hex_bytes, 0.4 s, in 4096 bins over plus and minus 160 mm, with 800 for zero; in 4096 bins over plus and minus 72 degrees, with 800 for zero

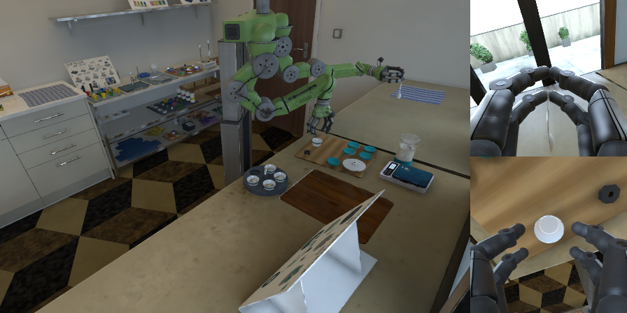R 403 670 1259, 0 100 -1, -92 0 -39, 56, tips 18 -36 147, 18 36 146, -18 36 147, -18 -36 147. L 901 483 1522, 58 -3 -81, -78 26 -57, 0, tips 18 7 146, 18 -6 145, -18 -7 146, -18 7 146. Base. Camera 759, -2 54 84, 100 5 0

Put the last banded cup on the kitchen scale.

7B97F280B7FF8087E18CB8008008008008008008008008008008008007FC7FE803800800800FFF800800800800800800800800800800800800800800800
